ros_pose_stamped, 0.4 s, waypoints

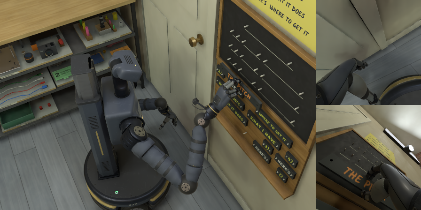R 564 -212 993, 96 29 1, -1 0 100, 38, tips 15 20 124, 23 73 125, 6 73 125, -10 43 56, -22 41 51. L 293 169 332, -32 -13 -94, -86 -36 35, 96, tips 15 12 123, 21 -106 124, 4 -106 125, -13 -107 122, -28 -104 102. Base. Camera 72 -1356 2207, 7 67 -73, 98 -17 -6
right_pose: {position: {x: 0.5635, y: -0.2116, z: 0.9930}, orientation: {x: 0.417, y: 0.565, z: 0.573, w: 0.423}}
right_gripper: {position: 0.0380}
right_thumb: {thumb_x: 0.0151, thumb_y: 0.0202, thumb_z: 0.1243}
right_index: {index_x: 0.0230, index_y: 0.0732, index_z: 0.1253}
right_middle: {middle_x: 0.0064, middle_y: 0.0732, middle_z: 0.1252}
right_ring: {ring_x: -0.0102, ring_y: 0.0434, ring_z: 0.0559}
right_little: {little_x: -0.0218, little_y: 0.0414, little_z: 0.0512}
left_pose: {position: {x: 0.2930, y: 0.1689, z: 0.3322}, orientation: {x: 0.820, y: -0.544, z: -0.099, w: 0.145}}
left_gripper: {position: 0.0960}
left_thumb: {thumb_x: 0.0150, thumb_y: 0.0120, thumb_z: 0.1231}
left_index: {index_x: 0.0211, index_y: -0.1057, index_z: 0.1242}
left_middle: {middle_x: 0.0040, middle_y: -0.1062, middle_z: 0.1253}
left_ring: {ring_x: -0.0126, ring_y: -0.1069, ring_z: 0.1215}
left_little: {little_x: -0.0282, little_y: -0.1044, little_z: 0.1022}
base: {forward: 0.0000, left: 0.0000, turn_left: 0.000}

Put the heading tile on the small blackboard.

right_pose: {position: {x: 0.5752, y: -0.2505, z: 1.1365}, orientation: {x: 0.415, y: 0.564, z: 0.574, w: 0.425}}
right_gripper: {position: 0.0240}
right_thumb: {thumb_x: 0.0180, thumb_y: 0.0504, thumb_z: 0.1152}
right_index: {index_x: 0.0220, index_y: 0.0565, index_z: 0.1213}
right_middle: {middle_x: 0.0053, middle_y: 0.0576, middle_z: 0.1203}
right_ring: {ring_x: -0.0103, ring_y: 0.0437, ring_z: 0.0556}
right_little: {little_x: -0.0210, little_y: 0.0406, little_z: 0.0519}
left_pose: {position: {x: 0.2930, y: 0.1690, z: 0.3323}, orientation: {x: 0.820, y: -0.545, z: -0.099, w: 0.145}}
